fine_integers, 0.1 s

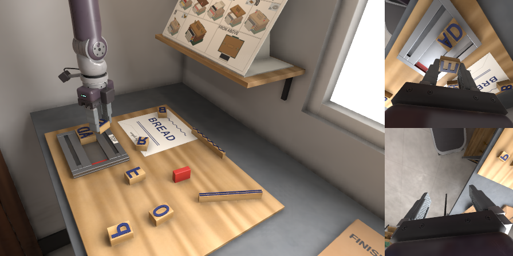R 346 -51 286, 0 0 -100, 0 100 0, 94. L 77 484 87, 0 -1 -100, -3 100 -1, 45. Base. Camera 569 -29 514, -31 78 -54, 91 40 6
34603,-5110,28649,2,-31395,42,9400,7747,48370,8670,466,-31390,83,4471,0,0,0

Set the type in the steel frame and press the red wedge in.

34595,-5149,28651,2,-31405,14,9400,6533,45795,8140,-5899,-30884,203,3273,-2,-3,3
